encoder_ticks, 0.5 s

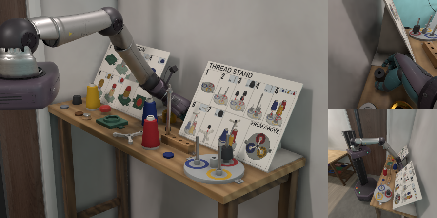R joints -44 88 7 50 96 -54 3, 639 399 32, 60 30 -74, 45 -89 0, 35, tips 15 12 125, 15 81 125, 6 44 74, -10 40 66, -21 39 60. Torso joints 812. Base. Camera 359 -1384 674, 8 94 -32, 100 -9 0
1543,3055,2130,2615,3142,1432,2085,35,15,12,125,15,81,125,6,44,74,-10,40,66,-21,39,60,812,0,0,2048

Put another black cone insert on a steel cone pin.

1543,3067,2131,2597,3142,1432,2079,35,15,12,124,15,81,125,6,44,74,-10,40,65,-21,39,60,812,0,0,2048
